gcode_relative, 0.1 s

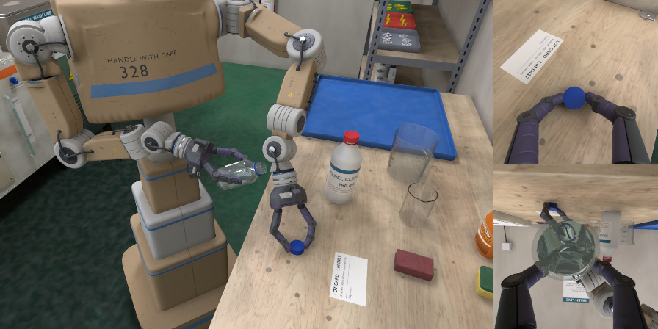R 414 99 146, 71 68 -20, -69 72 0, 50, tips 0 -42 146, 0 25 146. L 590 155 17, 62 -14 -77, -22 -98 0, 30, tips 0 21 146, 0 -25 147. Camera 1027 -214 690, -70 37 -61, 46 89 1

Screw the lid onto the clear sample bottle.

T1 G91 G1 X0.1 Y-1.4 Z1.7 A1.2 B-1.2 C0.3 S35.6
T2 G91 G1 X0.0 Y0.0 Z0.0 A0.0 B0.0 C0.0 S14.6
